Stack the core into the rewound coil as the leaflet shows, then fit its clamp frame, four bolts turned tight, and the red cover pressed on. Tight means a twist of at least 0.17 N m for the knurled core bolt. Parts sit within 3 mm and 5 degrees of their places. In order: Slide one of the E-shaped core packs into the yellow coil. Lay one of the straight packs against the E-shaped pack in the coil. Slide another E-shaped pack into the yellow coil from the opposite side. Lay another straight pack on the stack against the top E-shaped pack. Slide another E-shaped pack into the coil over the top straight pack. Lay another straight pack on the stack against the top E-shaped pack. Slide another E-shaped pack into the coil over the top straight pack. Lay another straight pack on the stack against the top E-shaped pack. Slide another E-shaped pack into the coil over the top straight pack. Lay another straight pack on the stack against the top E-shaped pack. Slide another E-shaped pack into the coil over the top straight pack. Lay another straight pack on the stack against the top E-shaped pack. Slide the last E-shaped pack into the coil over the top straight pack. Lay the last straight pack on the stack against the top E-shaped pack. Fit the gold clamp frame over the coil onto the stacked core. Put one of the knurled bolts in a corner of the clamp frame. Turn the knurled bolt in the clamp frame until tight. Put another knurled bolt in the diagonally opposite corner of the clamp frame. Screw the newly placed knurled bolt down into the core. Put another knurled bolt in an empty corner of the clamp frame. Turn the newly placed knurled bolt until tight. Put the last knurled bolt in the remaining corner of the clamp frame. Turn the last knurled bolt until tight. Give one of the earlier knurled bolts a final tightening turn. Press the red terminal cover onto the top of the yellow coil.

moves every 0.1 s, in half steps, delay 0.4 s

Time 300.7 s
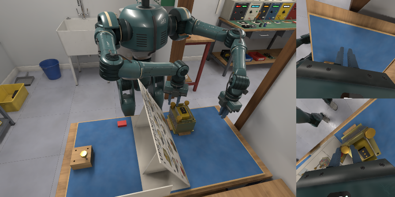C542 R540642401500600499599500512031e469573377 L605648388501600501521501402013e619571458

R500500500500380500500
R500500500500380500500
R501500502500388500481
R500498500500432500500
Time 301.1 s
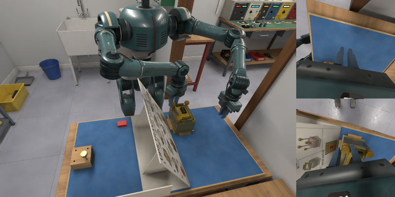C542 R540642401500600499562501578031e470571377 L605648388500600501521501402013e619570458

R500500500500486500500
R500500500500548500500
R500500500500596500500
R500500500500616500500
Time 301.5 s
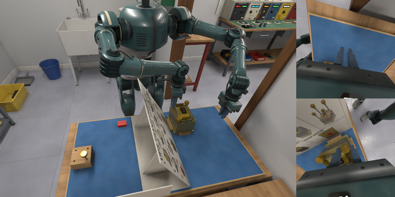C542 R540641401500600499493501600024e470569377 L605648388501600501521501402013e618570458

R500500500500618500500
R501500502500618500500
R501500502500620500500
R501500502500620500500
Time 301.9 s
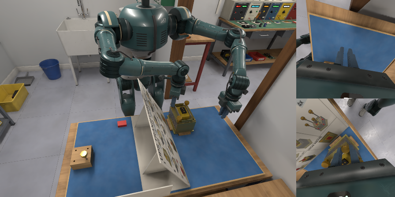C542 R540641401500600499548501587024e470570377 L605648388501600501521501402013e618570458

R501500502500622500500
R501500502500620500500e500504500
R501500502500618500500
R502500503500620500500
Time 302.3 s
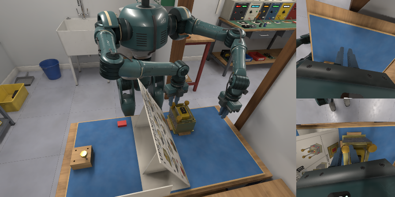C542 R539641401500600499598501518024e470572377 L605648388501600501521501402013e618570458

R502500503499622498500
R504500502499620498500
R503500501499620498500
R503500501499620498500
